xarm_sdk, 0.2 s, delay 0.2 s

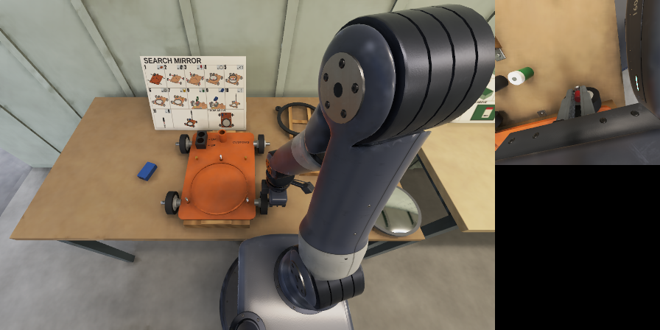R 290 66 71, 0 0 -100, -100 0 0, 13. Base. Head 0 57. Camera 9 153 717, 54 0 -84, 0 -100 0
arm.set_servo_cartesian([289.6, 66.0, 70.8, 180.0, 0.1, -90.2])
arm.set_gripper_position(98)
base.move(0.0, 0.0, 0.0)
head.move(0.0, 57.0)

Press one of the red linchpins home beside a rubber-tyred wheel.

arm.set_servo_cartesian([289.7, 65.8, 61.0, 179.9, 0.0, -90.1])
arm.set_gripper_position(0)
base.move(0.0, -0.2, 0.0)
